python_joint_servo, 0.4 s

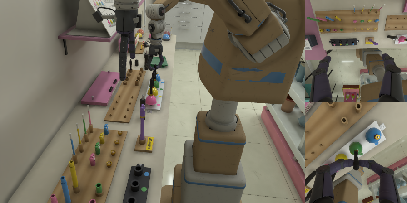R joints 93 58 -118 113 -66 -8 -87, 313 -377 127, 0 0 -100, -65 -76 0, 8, tips 0 -13 129, 0 12 130. L joints 134 30 -106 110 -84 38 -103, 342 225 409, 0 0 -100, 0 -100 0, 126, tips 0 75 146, 0 -74 147. Torso joints 626. Base. Camera 216 854 677, 7 -85 -52, -99 -10 3
right.servo_j([1.632, 1.021, -2.056, 1.977, -1.157, -0.140, -1.511])
right.gripper.move(0.008)
right.move_thumb(0.000, -0.013, 0.129)
right.move_index(0.000, 0.012, 0.130)
left.servo_j([2.346, 0.518, -1.848, 1.926, -1.464, 0.662, -1.792])
left.gripper.move(0.126)
left.move_thumb(0.000, 0.075, 0.146)
left.move_index(0.000, -0.074, 0.147)
torso.move(0.626)
base.move(0.000, 0.000, 0.000)

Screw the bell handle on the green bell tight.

right.servo_j([1.570, 1.039, -1.964, 1.971, -1.200, -0.150, -0.632])
right.gripper.move(0.000)
right.move_thumb(0.000, -0.006, 0.125)
right.move_index(0.000, 0.000, 0.123)
